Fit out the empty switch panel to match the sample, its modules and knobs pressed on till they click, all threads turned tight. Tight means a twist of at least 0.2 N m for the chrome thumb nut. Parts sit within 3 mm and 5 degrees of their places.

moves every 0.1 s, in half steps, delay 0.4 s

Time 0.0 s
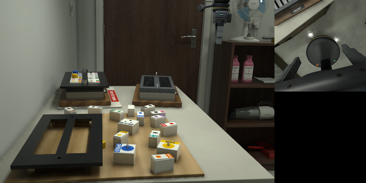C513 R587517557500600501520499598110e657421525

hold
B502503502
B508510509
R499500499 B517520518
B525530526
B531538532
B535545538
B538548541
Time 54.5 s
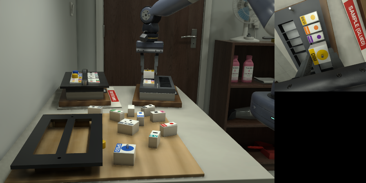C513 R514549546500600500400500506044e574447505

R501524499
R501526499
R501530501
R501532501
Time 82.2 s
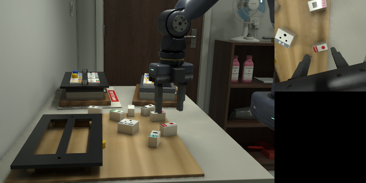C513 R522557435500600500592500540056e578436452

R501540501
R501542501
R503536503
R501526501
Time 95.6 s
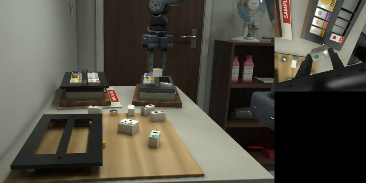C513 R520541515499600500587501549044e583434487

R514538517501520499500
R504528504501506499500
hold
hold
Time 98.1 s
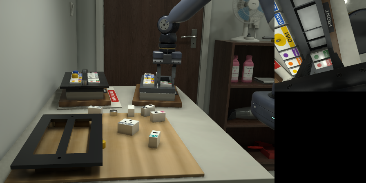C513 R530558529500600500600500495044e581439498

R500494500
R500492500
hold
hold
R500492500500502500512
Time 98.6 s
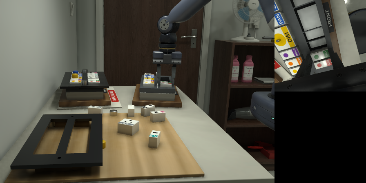C513 R530558529500600500600500495044e581439497

hold
hold
hold
R501488499
R501462499500498500500
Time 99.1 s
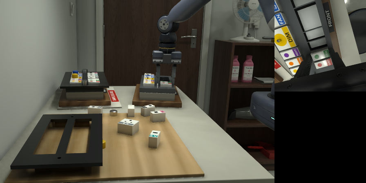C513 R530557529500600500600500494052e581438497

R490444484500484500500
R475440460500462500500
R460456436500444500500
R451484424500432500500
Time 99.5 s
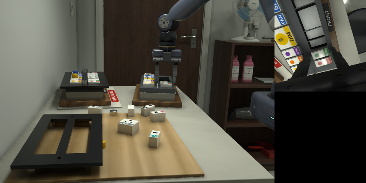C513 R530555529500600500600500494056e582438497

R449504419499426501500
R447510417499424501500
R446506419500424500500
R446506419500424500500
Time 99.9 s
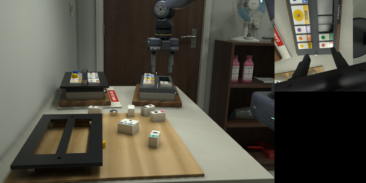C513 R524544519500600501597500525056e585434490

R447508420499424501500
R450508420499426501500
R450514420500428500500
R451526424500432500500
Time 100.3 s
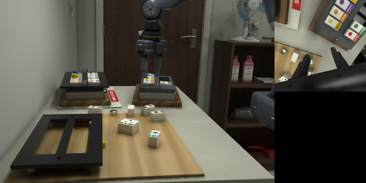C513 R513546504500600500572500569056e578436483

R462536444499448501500
R481544471499472501500
R496538493499490501500
hold
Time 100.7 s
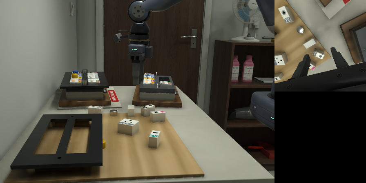C513 R500549484500600501518499598056e571441476

hold
hold
hold
hold
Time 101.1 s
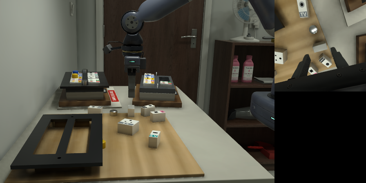C513 R496557478500600500498500600056e564447473

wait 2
R501514501
R501530501
R501540499
R501542499
R501536499
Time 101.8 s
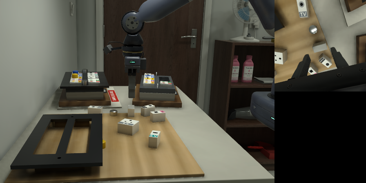C513 R496557478500600500498500600056e564447473

R501526501
R501512501
hold
hold
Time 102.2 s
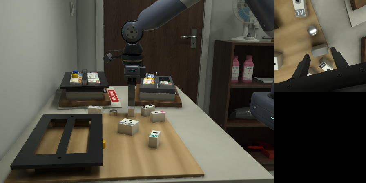C513 R496564478500600500498500600056e560450473

R501498499500500500478
hold
hold
R501500501
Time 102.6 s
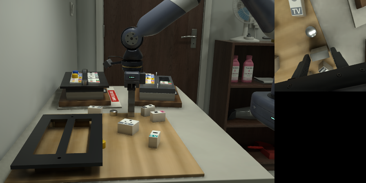C513 R496569478500600500498500600056e559452473

R501496501
R501474501
R501446501
R504416504500502500500
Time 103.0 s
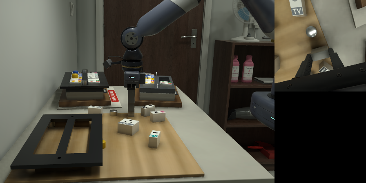C513 R496569478500600500498500600044e559452473

R510396510500508500500
R522398531500526500500
R536416557500546500500
R549452578499562499500
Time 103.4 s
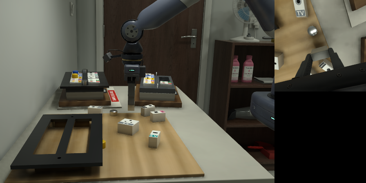C513 R496561478500600500499500600044e561450473

R554484590500572497500
R556500591501574499500
R556502591500574500500
R556502588500572500500
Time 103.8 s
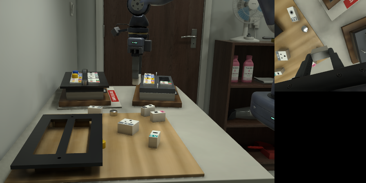C513 R500543485499600500518500598044e572439475

R556502591501574499500
R556502591501574499500
R554504590500572500500
R554508587500572500500
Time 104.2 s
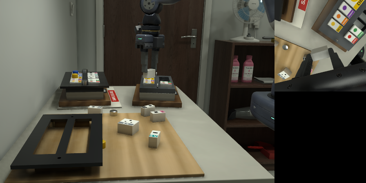C513 R513541507499600499572501570044e580435483

R549516578501564499500
R532530550501542499500
R514538523501520499500
R504526507
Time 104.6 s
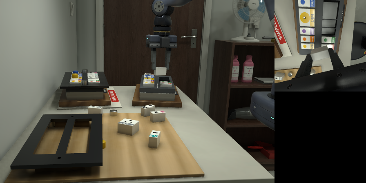C513 R524542524500600499596501528044e585434491

hold
hold
hold
hold
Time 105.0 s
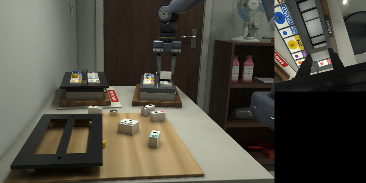C513 R531549536500600500600500494044e585436498

R500500497
hold
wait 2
R500506500
R500514500
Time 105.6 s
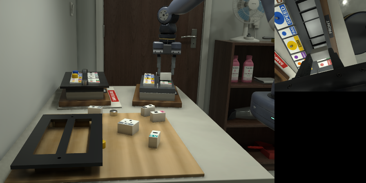C513 R531549536500600500600500494044e585437498

R501520499
R501522499
R500524500
R500526500
R500530500
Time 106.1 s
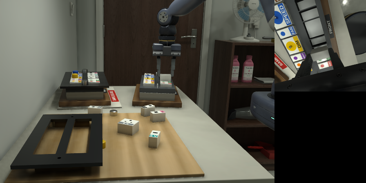C513 R530551536500600500600500494044e584437499

R500534500
R500534500
R500538500
R500532500
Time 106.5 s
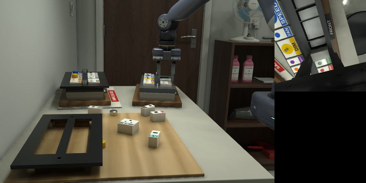C513 R531556536501600500600499494044e582439500

R500530500
R500514500
R500498500
R500494500
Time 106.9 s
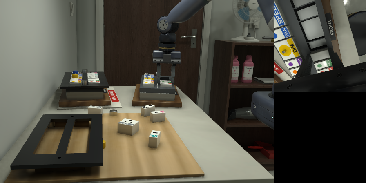C513 R531558536500600500600500494044e580440501

hold
hold
R500494500500500500512
hold
R500494500
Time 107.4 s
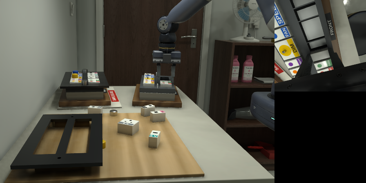C513 R531558536500600500600500494044e581440501

hold
R501486499
R501464499
R495446480499494501500
R482440447500484500500
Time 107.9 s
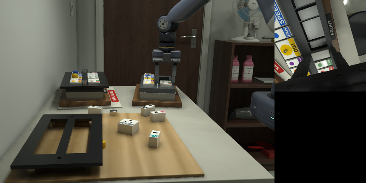C513 R530557536500600500600500494056e581440500

R473454418500474500500
R466484399500466500500
R462504389500462500500
R459510386500462500500
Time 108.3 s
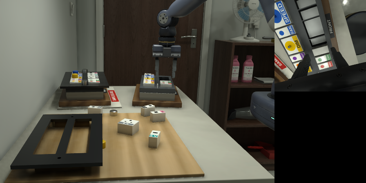C513 R530550534500600500600500496056e584437498

R460510385499464501500
R463510388499464501500
R463516394500464500500
R464528401500466500500
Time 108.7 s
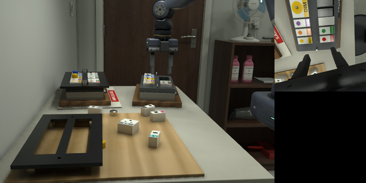C513 R524545517500600500599500516056e584434487

R474540425497476500500
R488546462497488500500
R496536490499496501500
R500516500
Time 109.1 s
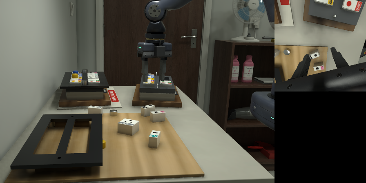C513 R514548489500600501589500546056e578435477

hold
hold
hold
hold
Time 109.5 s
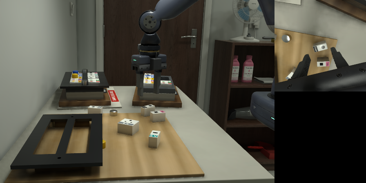C513 R510557478500600500583500556056e572440473

R503498503
hold
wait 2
R501514501
R501530501
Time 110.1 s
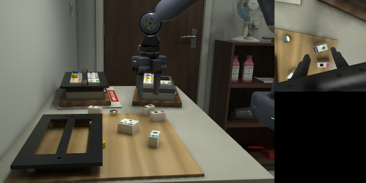C513 R510557479500600500583500556056e572440473

R501542501500498500500
R503542500
R503536500
R500526500
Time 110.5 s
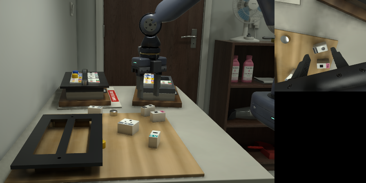C513 R510558479500600500583500556056e571440473

R500512500
R501502501
hold
hold
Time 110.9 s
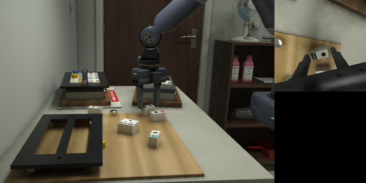C513 R510568479500600500582500557056e566444473

R500498500500500500478
hold
hold
hold
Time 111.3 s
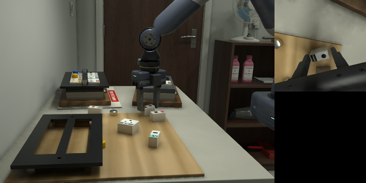C513 R510569479500600500582500557056e565445474

R503496500
R503474500
R501448501
R503418503500498500500
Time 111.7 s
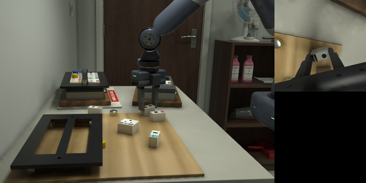C513 R510569479500600500582500557044e565445474

R504396507500492500500
R510398524500474500500
R518414544500452500500
R522452557500438500500
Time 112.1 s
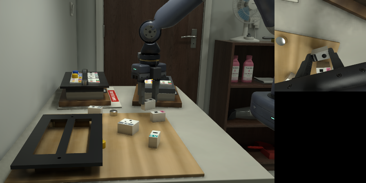C513 R510561479500600500582500557044e568442473

R522480562500428500500
R522498565500426500500
R522502565500426500500
R523502567500426500500
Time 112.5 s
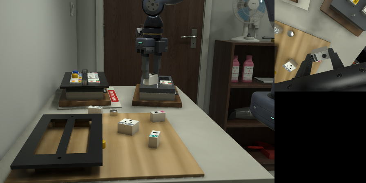C513 R512543484500600500570500572044e580434475

R523502567501426501500
R523502564501426501500
R523502564503424500500
R522502565501426499500
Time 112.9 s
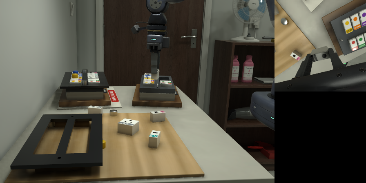C513 R516540498500600499523501597044e583432480

R522500565500426500500
R522500565500426500500
R522500562501426501500
R523502564501426501500
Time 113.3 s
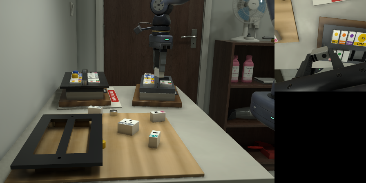C513 R522541514500600500461500592044e585432486

R523504564501428501500
R522508562500428500500
R518514558500432500500
R514528537501456501500
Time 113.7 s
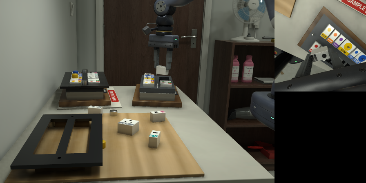C513 R526541526500600500422500563044e586434492

R507536516501480501500
R503526503
R501508501
hold
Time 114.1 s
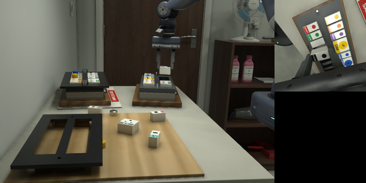C513 R531544541500600499401500511044e586436499

hold
hold
hold
R500498497
hold
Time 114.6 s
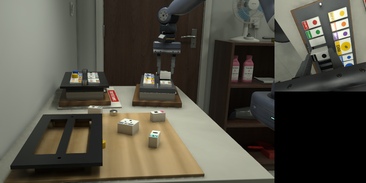C513 R531549542500600500400500506044e585438501

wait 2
R501506499
R501514499
R501520499
R501522499
R501524499
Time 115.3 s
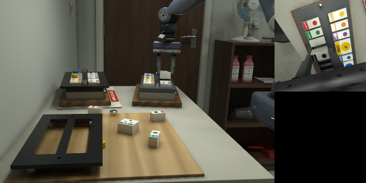C513 R531549542500600500400500506044e585438501

R501526499
R501530501
R500532500
R500530500
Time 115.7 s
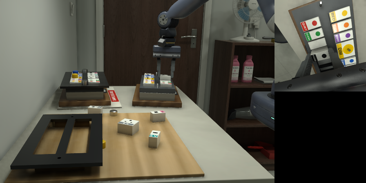C513 R531553542500600500400500506044e583439502

R501530501
R501530501
R501528501
R501512501
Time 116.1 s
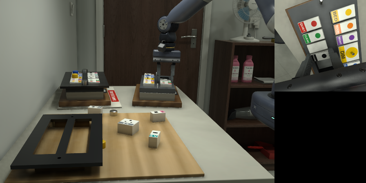C513 R531558542499600500400499506044e581441504

R501496501
R501492501
hold
hold
R501492501501500499512
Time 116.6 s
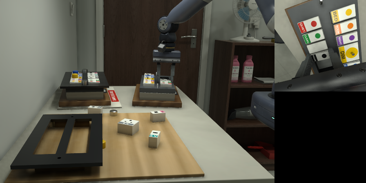C513 R531558542499600500400499506044e581441504

hold
hold
hold
R501486499
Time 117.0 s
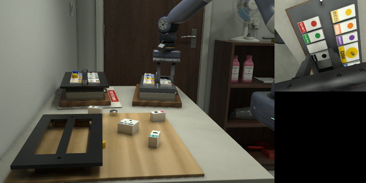C513 R531558542499600500400500506044e581441504

R500464497
R493446482500508500500
R485438453500524500500
R475452423500540500500
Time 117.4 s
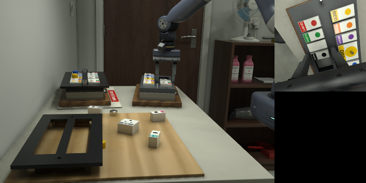C513 R531557542500600500400500506056e581441503

R467480403500554500500
R463500394500560500500
R460504391499560499500
R462504392497560500500
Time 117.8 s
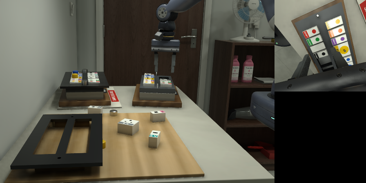C513 R529545535500600500402500518056e585436498

R462506389499562501500
R462506389500562500500
R462504389500562500500
R462504392499560501500
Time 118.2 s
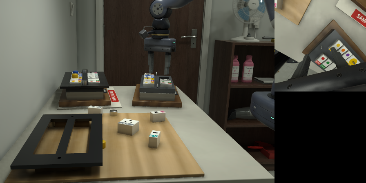C513 R520544512500600500419500558056e583434488

R462504392499560501500
R462506392497562500500
R462504392497562500500
R462504392500562500500
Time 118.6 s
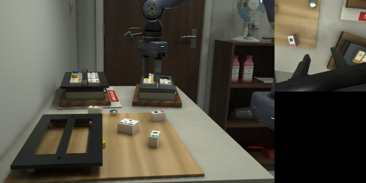C513 R512546488500600501453499588056e579435477

R462504392500560500500
R463512396499558501500
R467526406499554501500
R477536433500540500500
